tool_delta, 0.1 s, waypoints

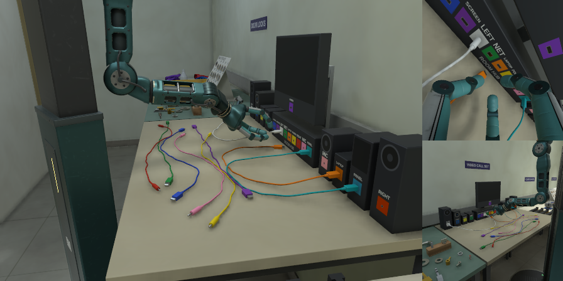R 177 295 1014, 89 46 -3, 20 -43 -88, 31, tips 0 -24 152, 20 12 152, -21 12 152. Base. Camera 1210, -1 30 95, 100 3 0

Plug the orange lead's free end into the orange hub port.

R491482494493479510499t500499500i500500500m500500500 B500500500
